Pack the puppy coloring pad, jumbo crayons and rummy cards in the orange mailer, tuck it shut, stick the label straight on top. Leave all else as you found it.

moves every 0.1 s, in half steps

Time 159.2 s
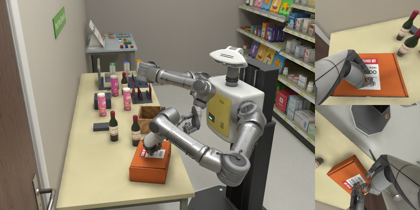C524 R524680590413538468542591494009t516533634i516569636m507547580r489544571e488627648 L499698575524585547592465517004t516464634i517435635m507453580r489456571e570672500

L545498496
L536508498i500499500
L520518498
L508518501
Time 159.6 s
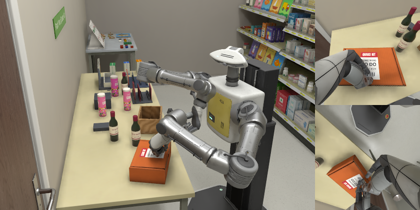C524 R524680590413538468542591494009t516533634i516569636m507547580r489544571e488627648 L505699574524585547592465517003t516464634i517436635m507453580r489456571e576672497

L502514502
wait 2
Li499495502
Rt500498500i500502500 L504504502t499503500i498491502
R500494502t499495500i500505500 L504490502t499507500i498486502
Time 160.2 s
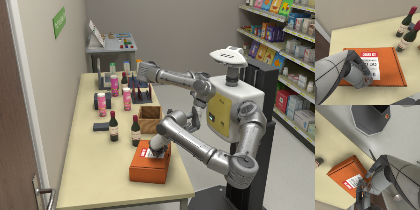C524 R524680590413538468542591494009t516532634i516569636m507547580r489544571e488627648 L505700574523585547592465517003t516464634i518438635m507453580r489456571e577672497

R502488504t499492500i500508500 L504470500t498510500i497480501
R505482511t498490500i500510500e505472513 L505444486t498511500i498477500
R510476519t498489500i500511500e510452519 L509426467t498511500i499487499
R515472532t498488500i500511500e508456521 L516422441t498511500i501493500
